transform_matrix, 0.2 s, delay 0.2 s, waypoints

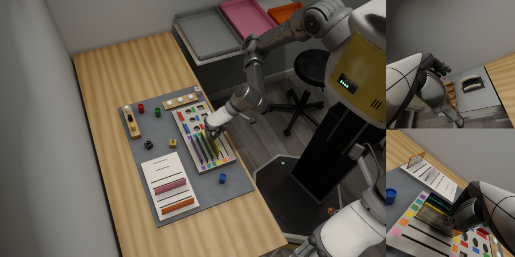R 455 -294 119, 8 -4 -100, 96 -28 9, 0, tips 17 44 134, 18 58 135, 7 49 68, -11 47 60. L 648 223 557, 0 0 -100, -100 0 0, 104, tips 9 10 133, 25 -112 135, 7 -113 135, -11 -113 131. Base. Camera 920 198 1156, -34 -46 -82, -81 59 0
right matrix: 0.282 0.956 0.079 0.455 0.959 -0.279 -0.039 -0.294 -0.015 0.086 -0.996 0.119; gripper: 0.000; thumb: 0.017 0.044 0.134; index: 0.018 0.058 0.135; middle: 0.007 0.049 0.068; ring: -0.011 0.047 0.060
left matrix: 0.000 -1.000 -0.002 0.648 -1.000 0.000 0.001 0.223 -0.001 0.002 -1.000 0.557; gripper: 0.104; thumb: 0.009 0.010 0.133; index: 0.025 -0.112 0.135; middle: 0.007 -0.113 0.135; ring: -0.011 -0.113 0.131
base: 0.000 0.000 0.000

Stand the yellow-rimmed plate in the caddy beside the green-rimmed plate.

right matrix: 0.281 0.956 0.080 0.455 0.959 -0.279 -0.038 -0.294 -0.014 0.087 -0.996 0.107; thumb: 0.018 0.053 0.130; index: 0.020 0.048 0.131
left matrix: 0.000 -1.000 -0.001 0.647 -1.000 0.000 0.001 0.223 -0.001 0.001 -1.000 0.557
